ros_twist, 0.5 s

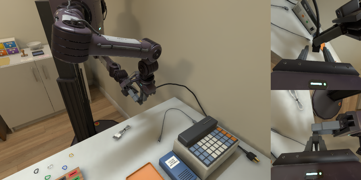R 368 -266 140, -8 27 -96, -50 82 27, 18. L 341 -271 119, 50 -82 -27, -42 -51 76, 48. Camera 351 -916 617, -3 83 -55, 100 2 -2

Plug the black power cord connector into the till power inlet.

right_twist: {linear: {x: 0.013, y: -0.012, z: -0.008}, angular: {x: -0.06, y: -0.01, z: 0.10}}
right_gripper: {position: 0.000}
left_twist: {linear: {x: 0.005, y: 0.084, z: 0.016}, angular: {x: -0.03, y: 0.10, z: -0.14}}
left_gripper: {position: 0.048}
